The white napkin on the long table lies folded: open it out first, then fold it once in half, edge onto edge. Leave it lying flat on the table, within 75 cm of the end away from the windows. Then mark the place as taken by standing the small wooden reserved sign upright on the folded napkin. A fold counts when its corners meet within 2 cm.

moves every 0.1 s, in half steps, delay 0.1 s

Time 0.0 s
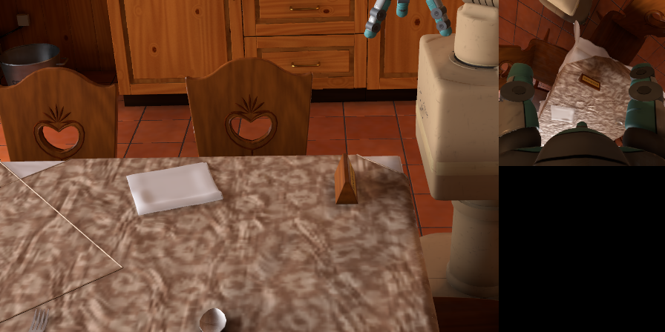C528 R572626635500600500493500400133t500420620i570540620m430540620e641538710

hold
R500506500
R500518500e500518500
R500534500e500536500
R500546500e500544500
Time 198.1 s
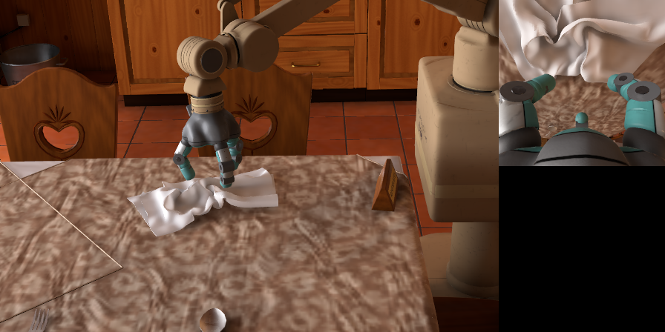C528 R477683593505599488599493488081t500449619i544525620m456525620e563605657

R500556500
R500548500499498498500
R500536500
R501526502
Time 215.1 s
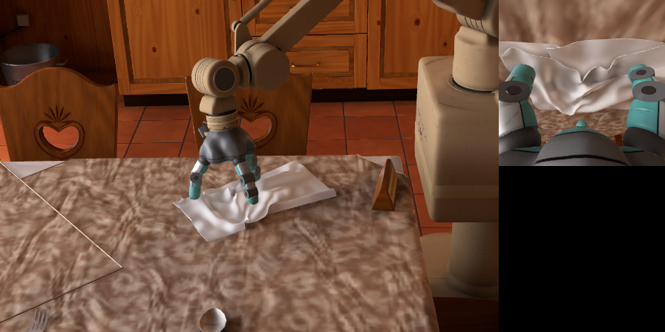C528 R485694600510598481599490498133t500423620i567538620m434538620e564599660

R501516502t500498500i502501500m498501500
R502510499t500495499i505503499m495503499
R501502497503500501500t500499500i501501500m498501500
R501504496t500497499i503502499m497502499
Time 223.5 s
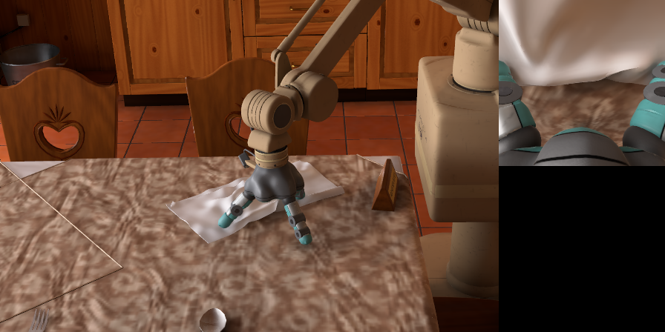C528 R505700578504600493600497504133t500402608i585549607m422545614e573601647

R502466499499502498500t500505504i496498504m498501497
R504446507500508500500t500500501i499500501m496502496
R507434521503514501500t500501500i498499501m497502497
R515434544504518501500t500499499i501500500m496502496
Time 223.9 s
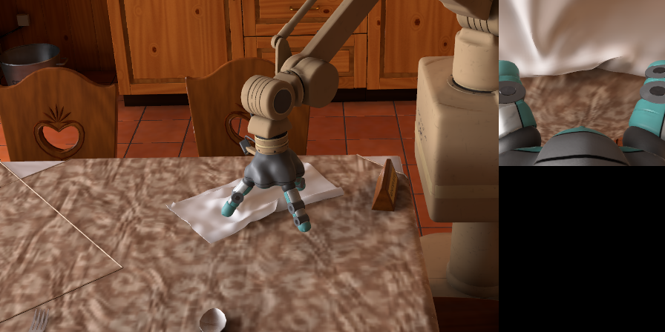C528 R506690580503600494600497498133t500407612i581547611m423545615e576594649

R524440564504520501500t500502501i499499501m501500500
R529452581504522501500t500504503i496498503
R530466589504522501500i495497504m510494506
R531478591505522503500t500501501i499500501m503498502
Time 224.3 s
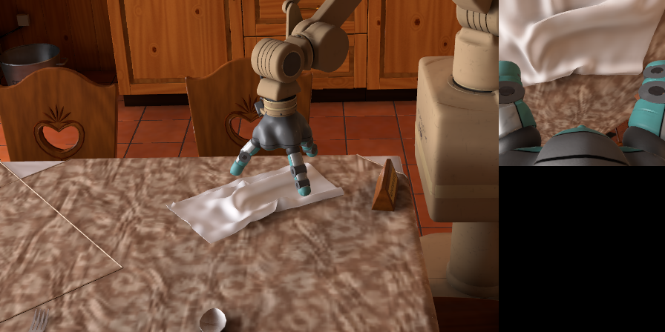C528 R510680594502600496599498484133t500410613i579545613m425543617e581583657

R532484588505520503500t500503502i498499502m502499501
R529490581504518501500t500505503i496497503m500500499
R522494564504516501500i495497504
R512498536t500505503i495497504
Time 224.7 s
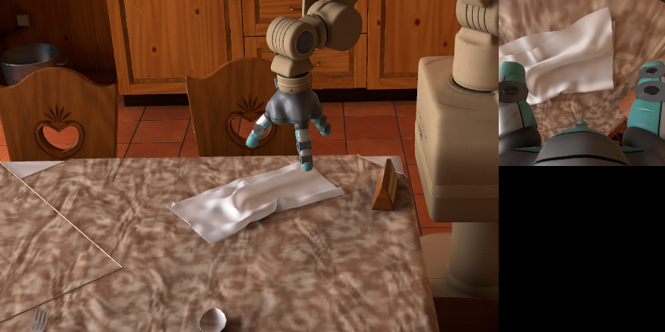C528 R516677612500600499595500469133t500414616i576544615m432539621e588572667

R506500511502502499500t500504503i495497504
Rt500504502i495497503
Ri492495504m502499500
R500498500t500500499i498499501m497502498
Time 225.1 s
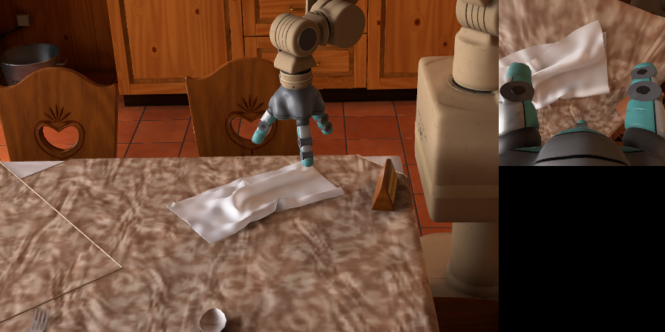C528 R517677614500600500594500467133t500419619i570541619m434538622e590570669

Rt500499500
hold
Rt500501501
hold
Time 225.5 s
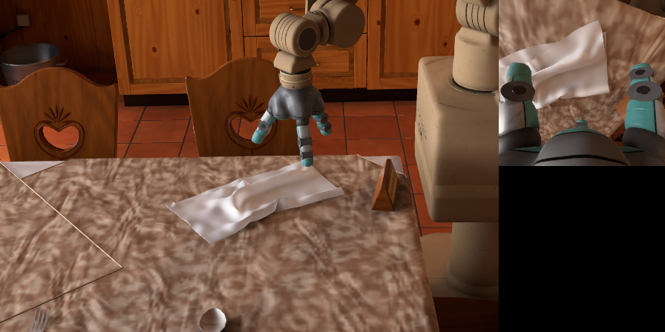C528 R517677614500600500594500467133t500418619i569540620m434538622e589570669

hold
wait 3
R510504509501506497500t500502500i499499500m499501498
R522512520503512495500t500505500i496498500m501499498
R528516527503514495500
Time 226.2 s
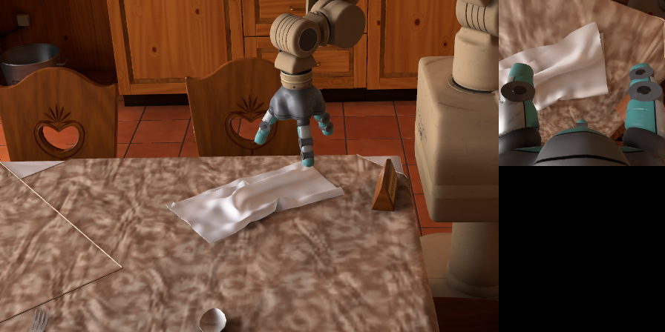C528 R519678616502600501593499463133t500422620i567539620m434538622e590570669

R531518530504516494500t500505500i496498500m502499498
R533522529504518492500t500507500i495497499m503498498
R531526530504518492500t500509500i493496499m506496499
R529530528506518492500t500510499i491495499m508495499
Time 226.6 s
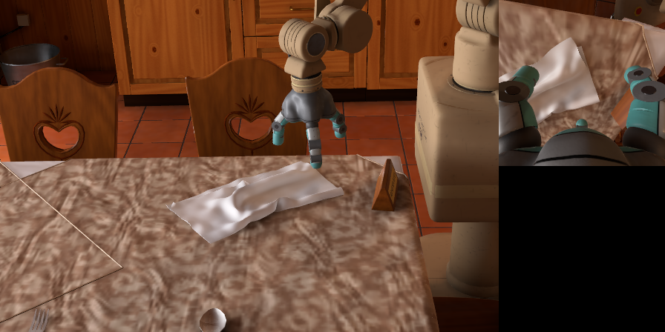C528 R525683622506600502588496453122t500429620i562536620m438536620e590569670

R525532525506518492500t500506500i496498500m504498500
R522536520504518494500t500506501i491495501m508495501
R516536516504516494500t500501500i499499500m501500500
R510532509503512495500t500503500i497498500m503499500
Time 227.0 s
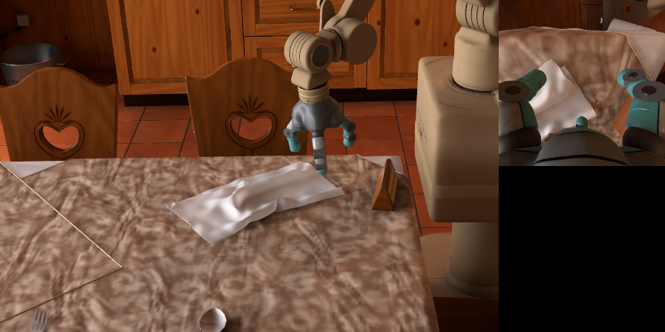C528 R531691628512599505580494440103t500438620i553531620m446531620e587571669

R506524504503510495500t500505500i493496500m507496500
R503512501t500515499i480489498m520489498
R500504500t500500499i501500499m500500499
hold
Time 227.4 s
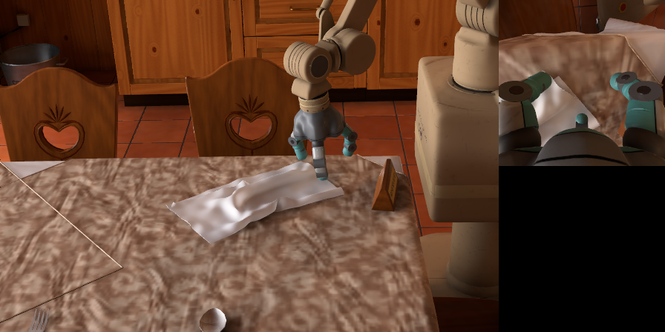C528 R531695628514599506577493437082t500446620i543525620m456525620e585573668

Rt500493500
Ri505503500
hold
R495502504499500498500
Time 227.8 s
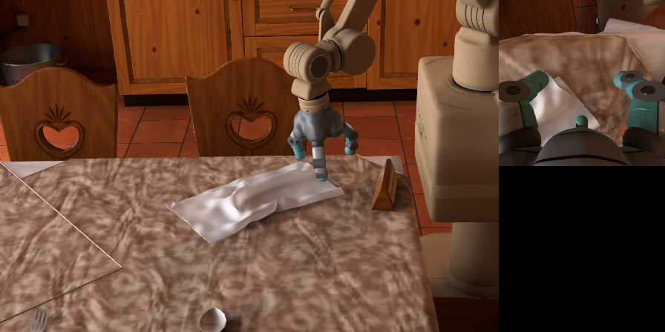C528 R531695628514599506577493437099t500440620i552530620m448530619e585573668

R492506507501500497500
R494510506501500497500
R497512503
R498508501
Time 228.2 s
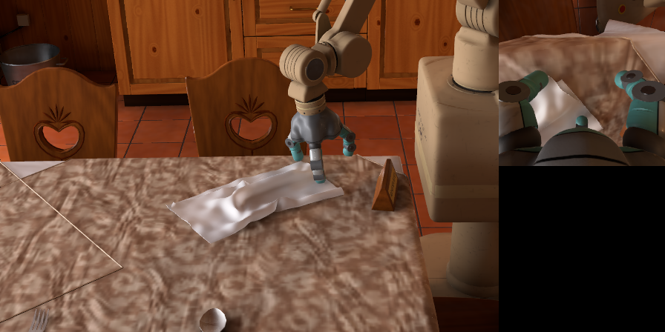C528 R530696629516599506577491437100t500439620i552530620m448530619e583575668

R500504500
R500504500
Rm500500501
Rt500502500i499499500m501499501
R501504497501504497500i497498500m504498501
R501504496501506497500t500507500i491495500m510494500
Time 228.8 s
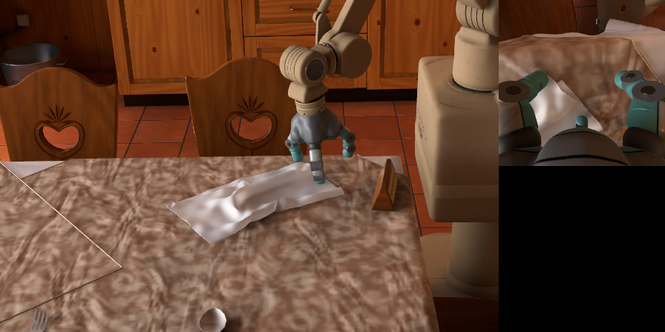C528 R530696629516599505576491436099t500440620i551530620m448530619e583575668

R503504495503508497500t500514499i484491498m518490498
R503504495503508497500t500521497i476486494m525485494
R503504495501508497500t500519496m521488494
R503502495501508497500t500513498i489493497m512493497
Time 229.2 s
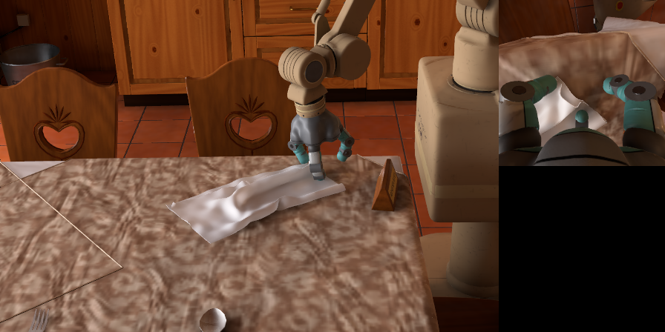C528 R530697628517598506572491432055t500458617i531518616m469518616e582576667

Rt500492502i512507503m488507503
Rt500485503i518510505m481511505
Rt500484502i518510503m481511503
Rt500487501m487507501
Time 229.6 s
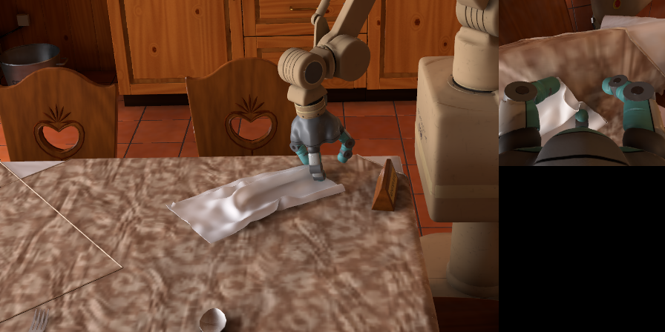C528 R531697627518598506571491430075t500451619i542524620m460523619e582576667

Rt500490501m489506501
R500500500t500492500m491505500
Rt500494500m491505500
Rt500498500m493504500
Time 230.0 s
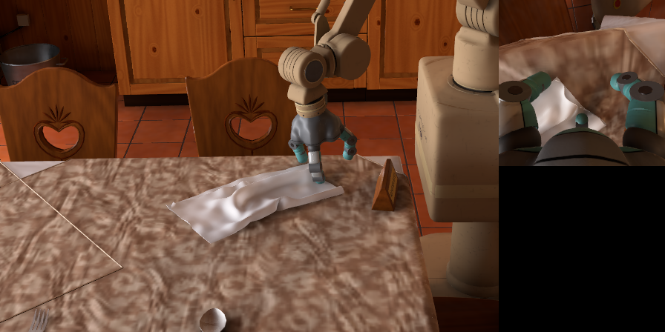C528 R531696627518598506571491430090t500442620i547527619m453527619e583575667

Rt500503500
hold
R500500500508498504500t500502500i502501500m494503500
R499496498519496513500
R499496496522494514500t500503500i499499500m502499501
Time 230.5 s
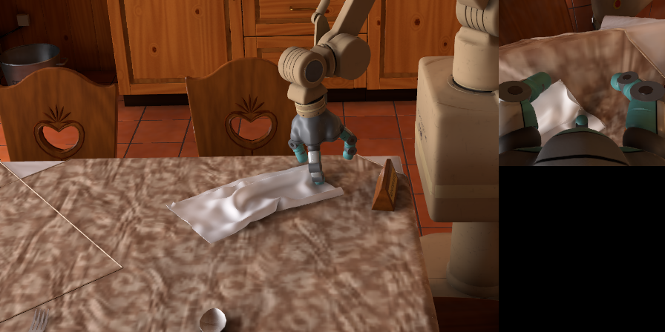C528 R531696628516598509572495431093t500443620i548528619m450529619e584575666

R497500492515494508500i495497500m505497501
R497502492509494501500t500509499i487493498m513492499
R496504493506496498500t500502500i498499500m502499500
R496504493506496498500t500503500i499499500m503499500
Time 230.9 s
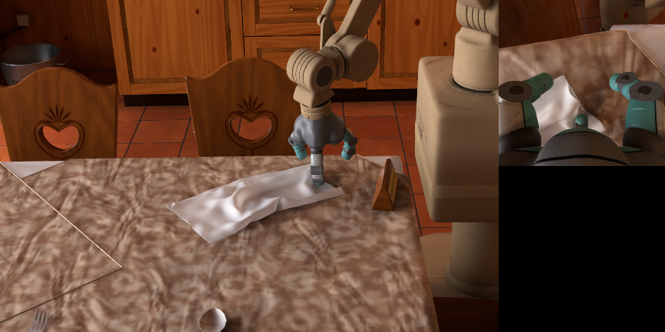C528 R530695626510598517575504433084t500447619i544525619m454527619e585575664

R496502493506496498500t500504500i499499501m503499501
R497502492506496498500t500505500i496498501m504498501
R497502491506496498500t500505500m504498501
R497502492506496498500t500505500i496498500
